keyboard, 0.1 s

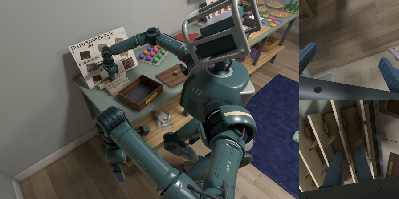R -287 799 1000, -1 100 0, -64 -1 77, 20. L -112 573 290, 0 100 0, 6 0 -100, 110. Base. Camera 842, -3 71 70, 100 4 0

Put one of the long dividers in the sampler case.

-
